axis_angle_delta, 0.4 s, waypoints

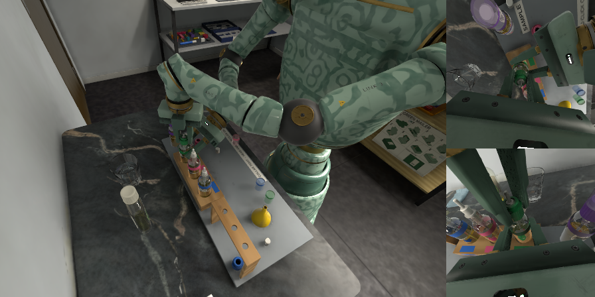R 505 -85 78, 87 17 -46, 19 -98 0, 36. L 505 -85 132, 0 -1 -100, -83 55 0, 25. Base. Camera 645 369 607, -35 -57 -74, -88 47 6

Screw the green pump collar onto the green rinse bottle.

right position: 0.1 -0.1 0.0; rotation: -0.67 0.72 -0.15 0.5; gripper: 2.9
left position: 0.1 0.1 -0.2; rotation: 0.00 -0.01 -1.00 52.6; gripper: 1.8
base: 0.0 0.0 0.0
